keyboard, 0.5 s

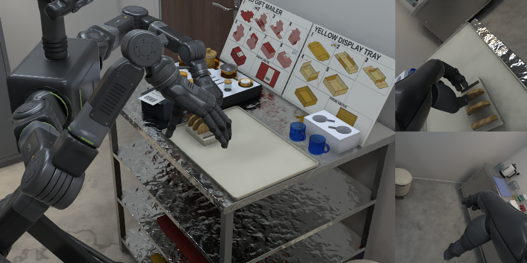R 0 622 975, 0 100 0, 99 0 -13, 96, tips 15 -12 123, 21 106 124, 4 106 125, -13 107 122, -28 104 102. L 28 949 1598, 0 100 0, -54 0 84, 13, tips 15 -33 124, 24 -61 126, 7 -61 125, -10 -40 66, -21 -39 59. Base. Camera 1036, 0 53 85, 100 0 0

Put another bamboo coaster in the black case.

R> w1 L> f3 w1 x1
